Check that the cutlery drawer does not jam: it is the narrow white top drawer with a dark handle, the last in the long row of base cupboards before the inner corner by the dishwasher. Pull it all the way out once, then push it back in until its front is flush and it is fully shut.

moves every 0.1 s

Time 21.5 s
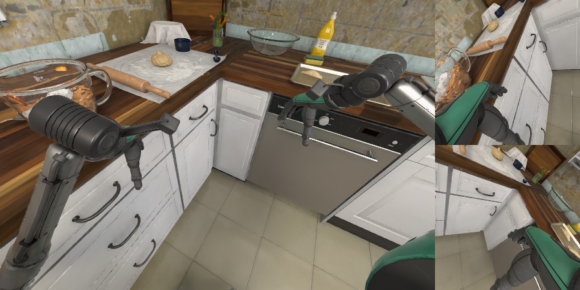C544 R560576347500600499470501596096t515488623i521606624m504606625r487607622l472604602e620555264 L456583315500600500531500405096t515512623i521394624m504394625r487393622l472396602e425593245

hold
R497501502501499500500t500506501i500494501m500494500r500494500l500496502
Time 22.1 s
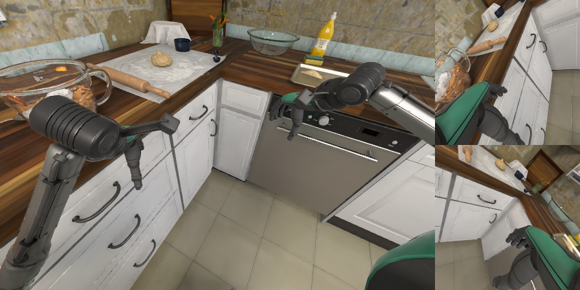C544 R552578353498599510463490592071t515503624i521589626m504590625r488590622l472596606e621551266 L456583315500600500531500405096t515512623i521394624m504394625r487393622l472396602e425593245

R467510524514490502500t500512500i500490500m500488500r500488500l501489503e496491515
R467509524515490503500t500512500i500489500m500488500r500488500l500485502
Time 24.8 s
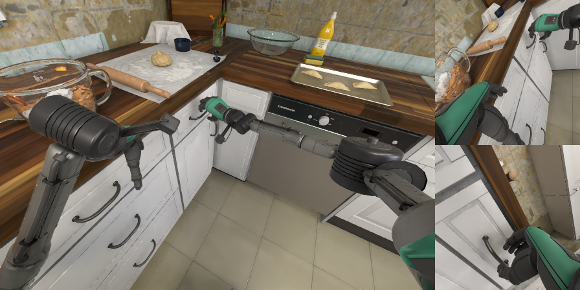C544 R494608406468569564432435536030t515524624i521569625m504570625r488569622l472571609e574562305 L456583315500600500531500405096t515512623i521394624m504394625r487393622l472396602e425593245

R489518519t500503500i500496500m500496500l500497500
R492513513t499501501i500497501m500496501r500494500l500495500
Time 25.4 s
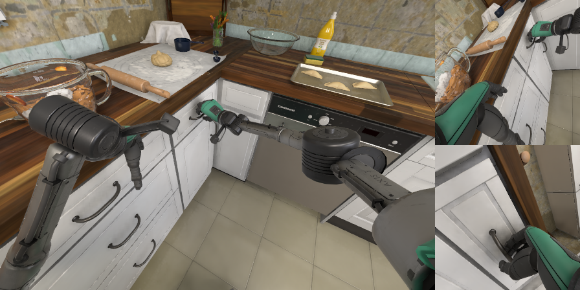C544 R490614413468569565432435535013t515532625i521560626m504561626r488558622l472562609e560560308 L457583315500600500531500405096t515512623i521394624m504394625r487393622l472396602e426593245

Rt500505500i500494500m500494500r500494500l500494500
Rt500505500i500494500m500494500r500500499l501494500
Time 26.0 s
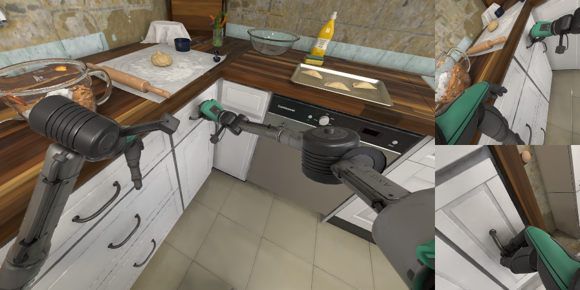C544 R490614413468569565432436535000t515540625i521552626m504553626r487557622l472552610e559560308 L457583315500600500531500405096t515512623i521394624m504394625r487393622l472396602e426593245

Rt506541473i498477487m501488492r501493497
Rt507540474i500477487m501487493r501492497
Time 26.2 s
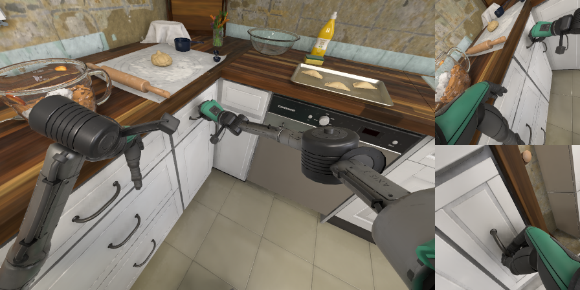C545 R490615413468569565432436535000t514543623i517551625m505552625r487557622l472549609e559560308 L457583315500600500531500405096t515512623i521394624m504394625r487393622l472396602e426593245

R502497499i501476487
R503497498r501491496
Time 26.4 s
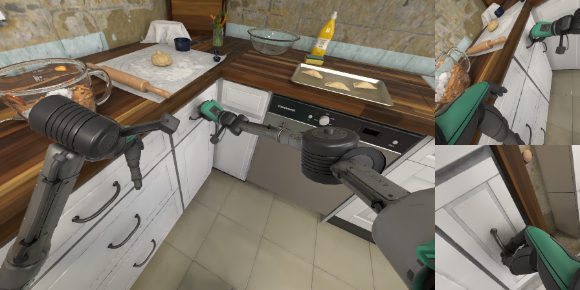C545 R490615413468569565432436535000t515543623i521550625m508551625r487557622l472549609e559560308 L457583315500600500531500405096t515512623i521394624m504394625r487393622l472396602e426593245

R505497496t506538476i497478488
R509497494
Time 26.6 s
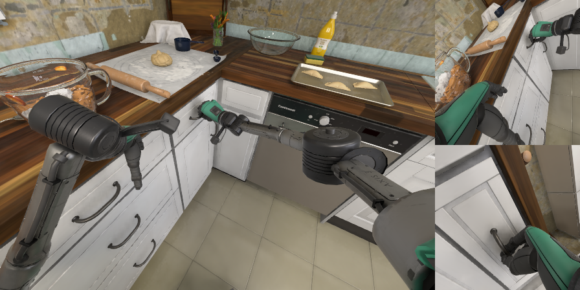C545 R491615412468569565432436535000t515544623i522550625m508551625r487558622l472549609e561560308 L457583315500600500531500405096t515512623i521394624m504394625r487393622l472396602e426593244

R514497492
R520497489t506539474i497477487r502493497
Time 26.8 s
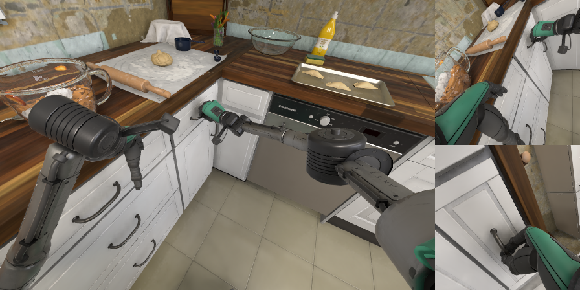C545 R492615411468569565432436535000t516544623i522551625m509552625r487559622l472549609e564560307 L457583315500600499531499405096t515512623i521394624m504394625r487393622l472396602e426593244

R530497484
R538496480
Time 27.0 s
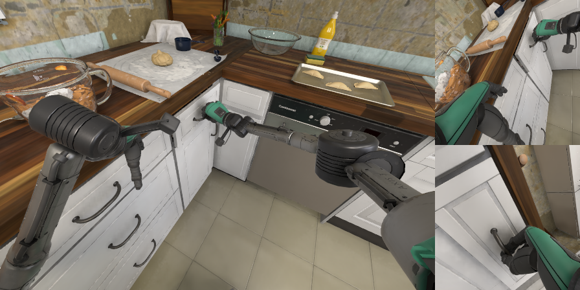C545 R497615409468569565432436535000t515544623i521551625m508551625r488559622l472549609e570561306 L457583315500600499530499405096t515512623i521394624m504394625r487393622l472396602e426593244

R544496477r501494498
R545496476r500494498
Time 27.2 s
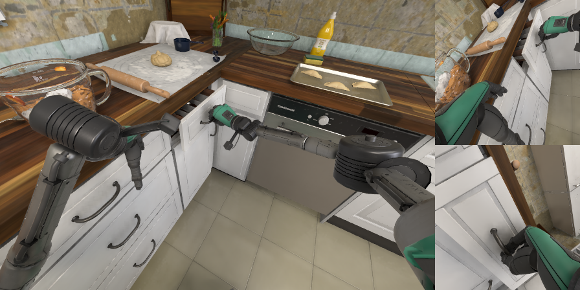C544 R505615405468569565432436535000t515544623i521551625m508551625r488559622l472549609e579561303 L457583315500600500530500405096t515512623i521394624m504394625r487393622l472396602e425593245

R548496475e548489480
R551496473e546485478 L500499499
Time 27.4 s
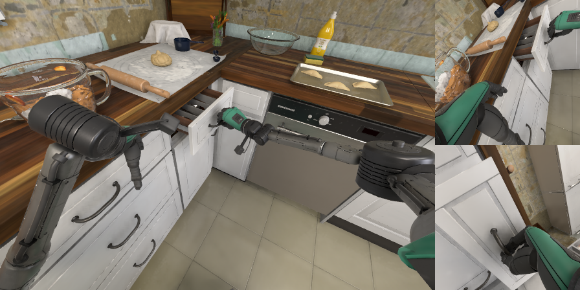C545 R514615400468569565432436535000t515544623i521551625m508551625r487559622l472549609e589560299 L456583315500600500531500405096t515512623i521394624m504394625r487393622l472396602e426593244

R554496472e544483476
R555496471e540482474
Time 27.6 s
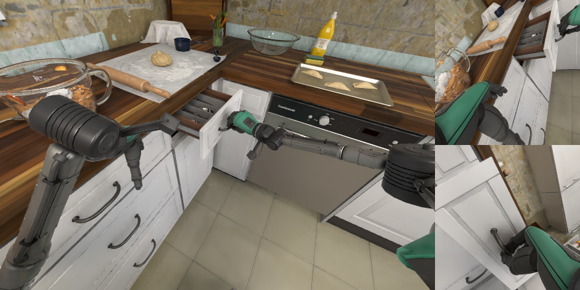C545 R525615394468569565432436535000t515544623i521551625m508551625r487559622l472549609e598557294 L457583315500600499531500405096t515512623i521394624m504394625r487393622l472396602e426593245

R554496472 L500499499
R554496472
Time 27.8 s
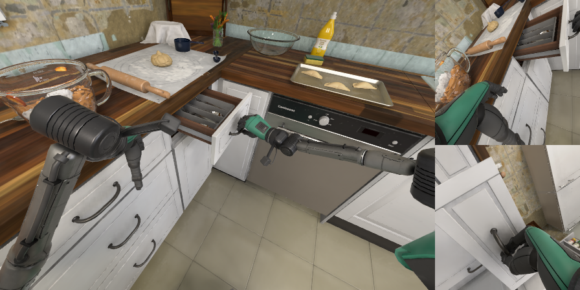C544 R533615390468569565432436535000t515544623i521551625m508551625r487559622l472549609e605553289 L457583315500600500531500405096t515512623i521394624m504394625r487393622l472396602e426593245

R553497472
R554497472
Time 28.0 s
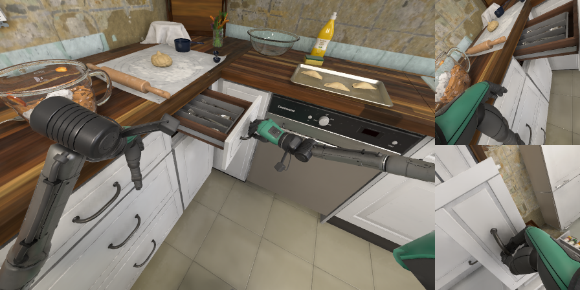C544 R546615383468569565432436535000t515544623i521551625m508551625r487559622l472549609e611550284 L456583315500600500531500405096t515512623i521394624m504394625r487393622l472396602e426593245

R554497472i497477488
R553497472
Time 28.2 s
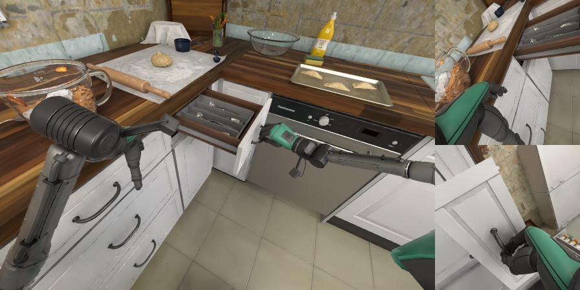C544 R554615379468569565432436535000t515544623i521551625m508551625r487559622l472549609e615547278 L456583315500600500531500405096t515512623i521394624m504394625r487393622l472396602e426593245

R549497475
R543497478
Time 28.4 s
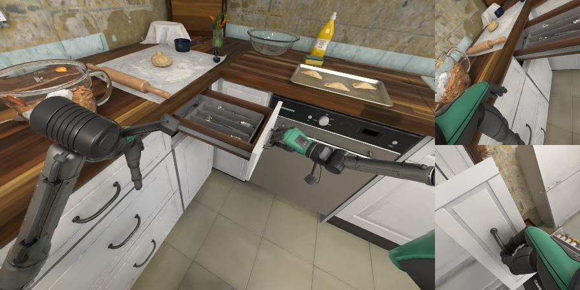C544 R567615373468569565432436535000t516544623i522551625m508551625r487559622l472549609e619544273 L456583315500600500531500405096t515512623i521394624m504394625r487393622l472396602e425593245

R533497483
R526497487
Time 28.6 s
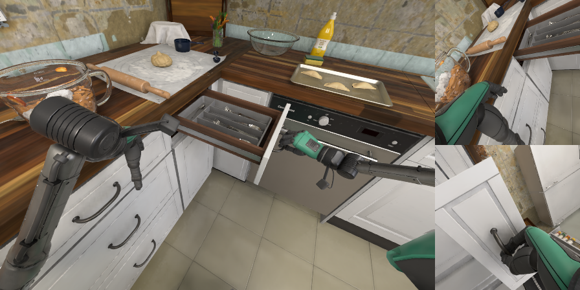C544 R574615369468569565432436535000t516544623i522551625m508551625r487559622l472549609e620542270 L456583315500600500531500405096t515512623i521394624m504394625r487393622l472396602e425593245

R518497491
R513497493
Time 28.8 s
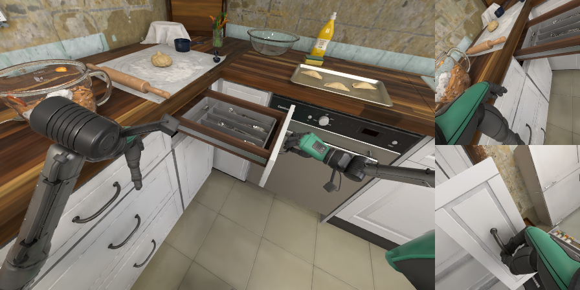C544 R577615367468569565432436535000t516544623i522551625m508551625r487559622l472549609e621541269 L456583315500600500531500405096t515512623i521394624m504394625r487393622l472396602e425593245

R509497495
R507497497
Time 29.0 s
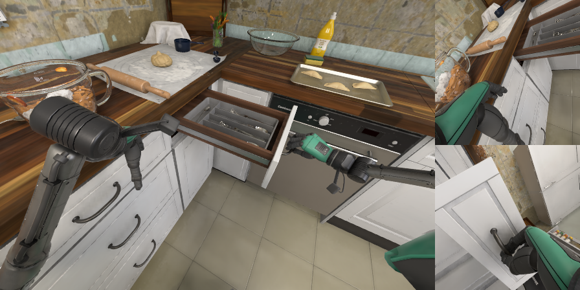C544 R579615366468569565432436535000t516544623i522551625m508551625r487559622l472549609e622541268 L456583315500600500531500405096t515512623i521394624m504394625r487393622l472396602e425593245

R505497498
hold
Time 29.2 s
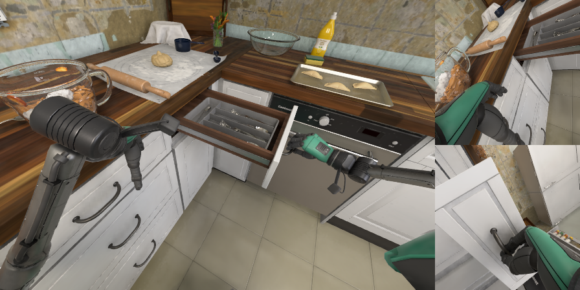C544 R579615366468569564432436535000t516544623i522551625m508551625r487559622l472549609e622541268 L456583315500600500531500405096t515512623i521394624m504394625r487393622l472396602e426593244

R504497498i497476487
hold
R502497499
R492497505
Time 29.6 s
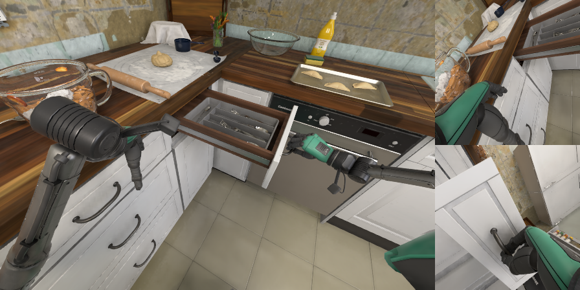C544 R579615366468569564432436535000t515544623i521551625m508551625r487559622l472549609e622541268 L457583315500600500531500405096t515512623i521394624m504394625r487393622l472396602e426593245

R478497512
R461496520
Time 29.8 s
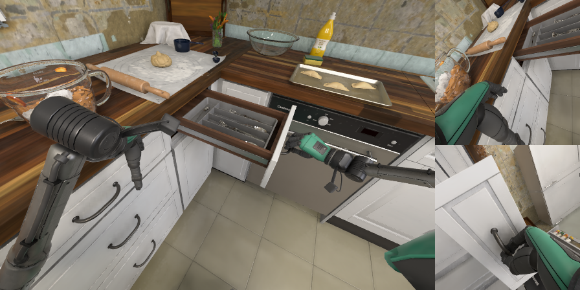C544 R576615368468570564432436536000t515544623i521551625m508550624r487558622l472549609e621542270 L456583316500600500531500405096t515512623i521394624m504394625r487393622l472396602e425593245

R449496527
R442496530
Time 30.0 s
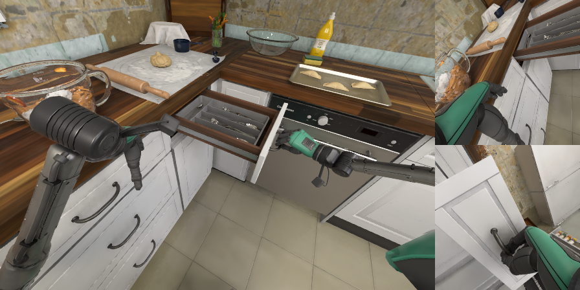C544 R566615373468569564432436535000t515544623i521551625m508550624r487558622l472549609e618544274 L456583315500600500531500405096t515512623i521394624m504394625r487393622l472396602e425593245

R441496530e480514529
R443496529
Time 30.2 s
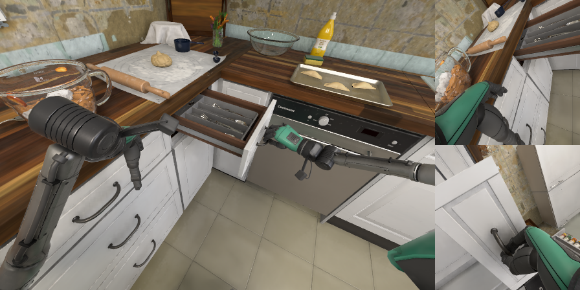C544 R555615379468569564432436535000t515544623i521551625m508550624r487558622l472549609e615548279 L456583315500600500531500405096t515512623i521394624m504394625r487393622l472396602e425593245

R445495528
R446496527
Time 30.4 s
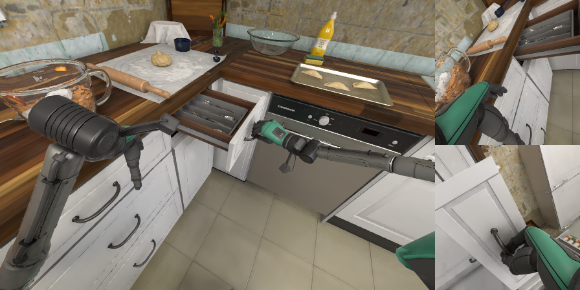C544 R544615384468570564432436535000t515544623i521551625m508550624r487558622l472549609e609550285 L456583315500600500531500405096t515512623i521394624m504394625r487393622l472396602e425593245

R446496527
R445495528
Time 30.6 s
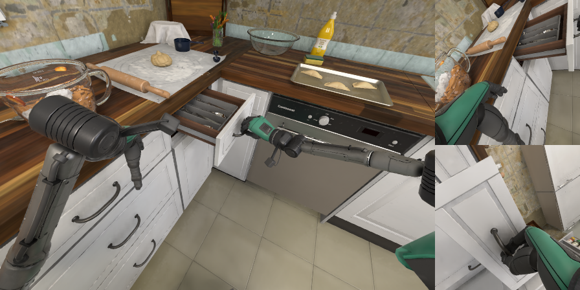C544 R533615390468569564432436535000t515544623i521551625m508550624r487558622l472549609e603554290 L456583315500600500531500405096t515512623i521394624m504394625r487393622l472396602e425593245

R445495528
R445495528
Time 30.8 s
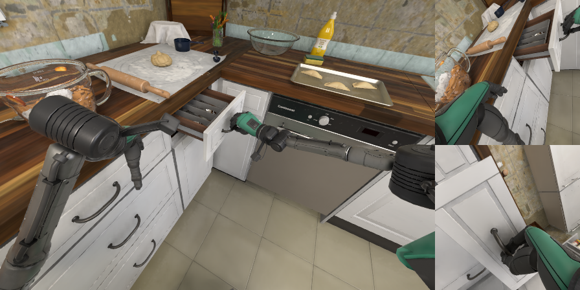C544 R522615396468570564432436535000t515544623i521551625m508550624r487558622l472549609e595558296 L456583315500600500531500405096t515512623i521394624m504394625r487393622l472396602e425593245

R446495527
R450495525
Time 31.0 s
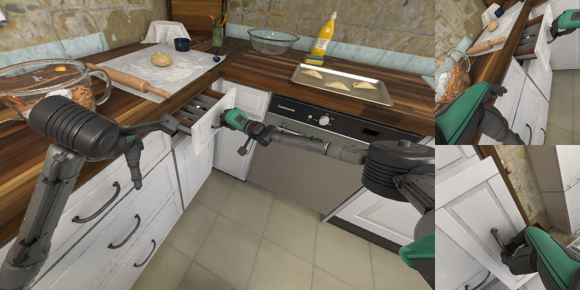C544 R512615401468570564432436535000t515544623i521551625m508550624r487558622l472549609e586560300 L456583315500600500531500405096t515512623i521394624m504394625r487393622l472396602e425593245

R455496522
R464496517
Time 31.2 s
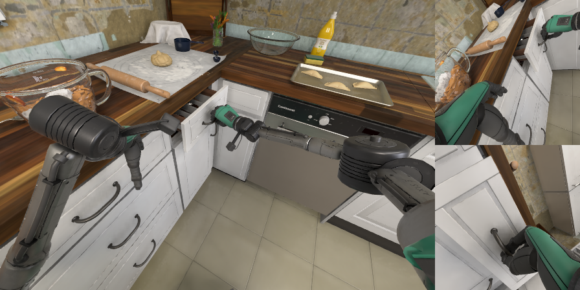C545 R503615406468569564432436535000t515544623i521551625m508550624r487558622l472549609e576561304 L456583315500600500531500405096t515512623i521394624m504394625r487393622l472396602e425593245

R472496513
R480496509
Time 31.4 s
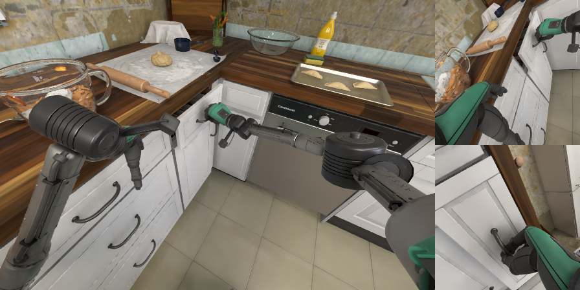C545 R498615409468569564432436535000t515544623i521551625m508550624r487558622l472549609e569561306 L456583315500600500531500405096t515512623i521394624m504394625r487393622l472396602e426593245

R485496506
R490496504
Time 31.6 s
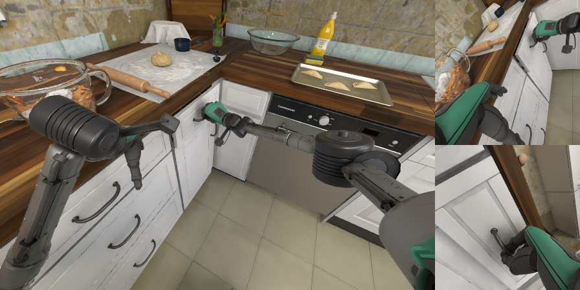C545 R494615411468569564432436535000t515544623i521551625m508550624r487558622l472549609e565561307 L456583315500600500531500405096t515512623i521394624m504394625r487393622l472396602e425593245

R493495502
R495496501
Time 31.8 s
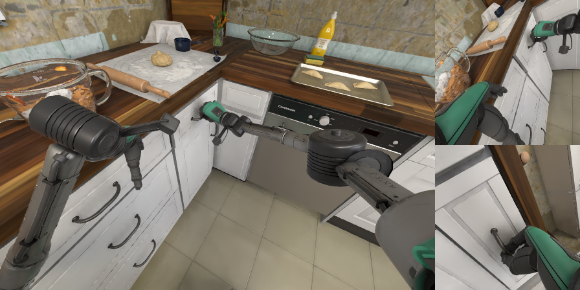C545 R492615412468569564432436535000t515544623i521551625m508550625r487559622l472549609e562561307 L457583315500600499531499405096t515512623i521394624m504394625r487393622l472396602e426593244

R498496500
R501496498
